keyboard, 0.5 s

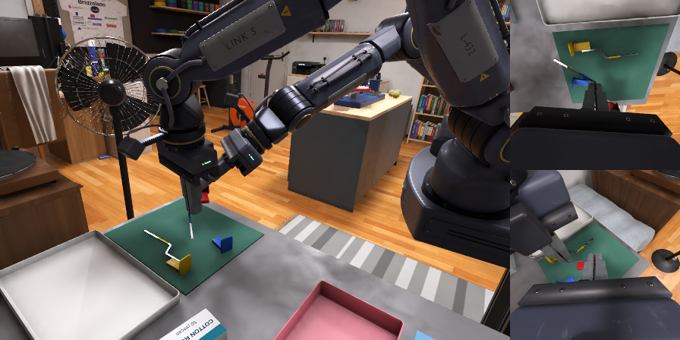R -94 255 533, -75 63 -20, -26 0 97, 2. L -98 268 462, 6 99 11, -69 -4 72, 2. Camera 356, 2 39 92, 100 -4 0

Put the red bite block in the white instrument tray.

R> d7 r5 w2 z16 L> a1 w1 x2
